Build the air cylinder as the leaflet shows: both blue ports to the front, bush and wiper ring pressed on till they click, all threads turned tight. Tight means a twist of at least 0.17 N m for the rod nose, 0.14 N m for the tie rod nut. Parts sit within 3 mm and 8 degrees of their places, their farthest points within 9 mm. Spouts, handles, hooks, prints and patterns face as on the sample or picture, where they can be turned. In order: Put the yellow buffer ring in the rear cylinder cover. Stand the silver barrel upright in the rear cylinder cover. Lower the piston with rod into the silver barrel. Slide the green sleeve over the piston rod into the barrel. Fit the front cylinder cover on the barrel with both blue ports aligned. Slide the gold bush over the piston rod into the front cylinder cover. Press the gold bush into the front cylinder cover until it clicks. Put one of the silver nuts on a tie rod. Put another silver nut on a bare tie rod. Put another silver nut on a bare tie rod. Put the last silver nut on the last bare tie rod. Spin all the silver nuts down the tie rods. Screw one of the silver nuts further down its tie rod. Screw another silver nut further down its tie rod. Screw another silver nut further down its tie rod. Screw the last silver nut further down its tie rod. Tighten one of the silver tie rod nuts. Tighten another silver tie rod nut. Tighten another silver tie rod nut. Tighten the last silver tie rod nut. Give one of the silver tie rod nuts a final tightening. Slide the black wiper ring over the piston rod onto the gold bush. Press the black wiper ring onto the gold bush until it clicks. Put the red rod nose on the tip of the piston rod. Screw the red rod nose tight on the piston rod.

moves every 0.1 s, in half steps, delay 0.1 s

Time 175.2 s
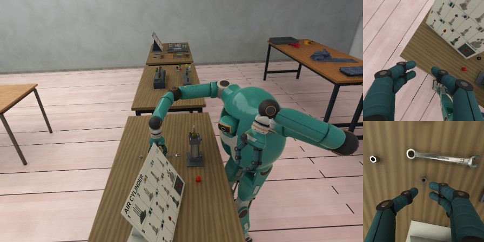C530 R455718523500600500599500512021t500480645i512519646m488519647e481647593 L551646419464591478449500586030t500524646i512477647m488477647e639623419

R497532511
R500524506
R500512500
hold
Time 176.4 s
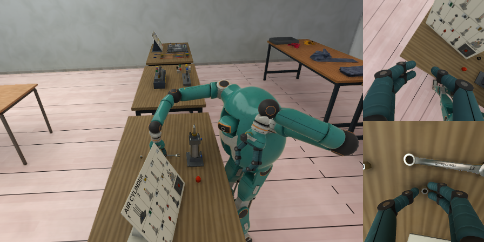C530 R455724525500600500599499513015t500483645i512515647m488515647e482650593 L551646419464591478449500586030t500524646i512477647m488477647e639623419

Rt500504500i500495500m500494500
Rt500504500i500495500m500494500
Rt500504500i500495500m500494500
Rt500501500i500499500m500499500
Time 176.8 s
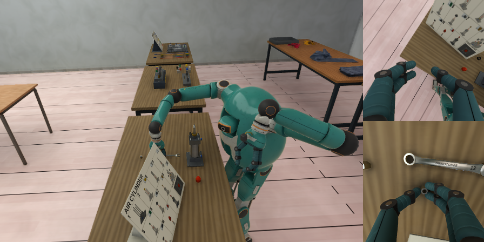C530 R454725525500600500599499513007t500487646i512511647m488510647e482650593 L551646419464591478449500586030t500524646i512477647m488477647e639623419

Rt500503498i500497498m500497498
Rt500507497i500495497m500496497
Rt500508496i500494497m500494497
Rt500507497m500496498
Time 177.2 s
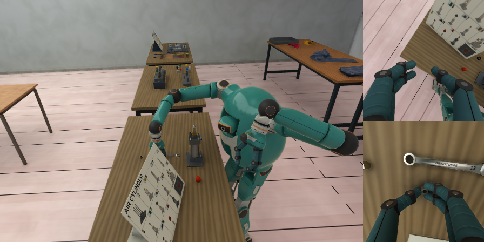C530 R454725525501600500599499513003t500489645i512509646m488507646e482650593 L551646419464591478449500586030t500524646i512477647m488477647e639623419

R500496500t500505498i500496499m500497499
R500478500t500503499m500498499
R500454500500502503500
R500426500498504504500
